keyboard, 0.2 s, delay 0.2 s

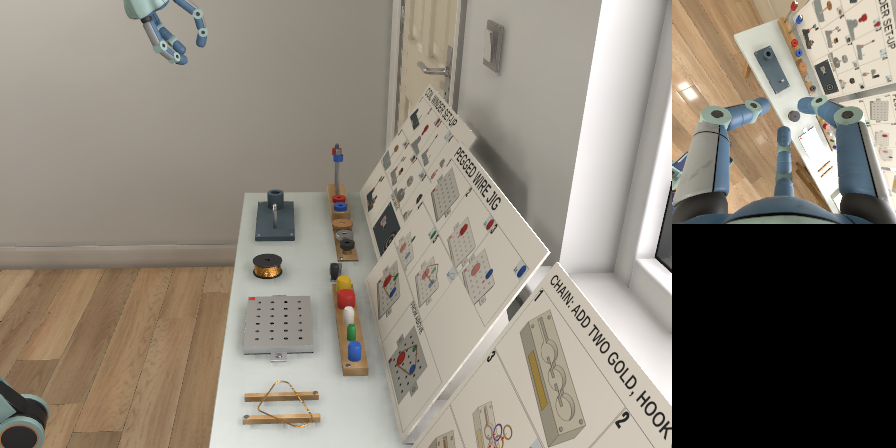R -265 217 1276, 49 83 28, 62 -10 -78, 37, tips 0 -27 147, 23 13 146, -23 13 146. Base. Camera 1357, 1 40 92, 100 -2 0

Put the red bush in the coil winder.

-
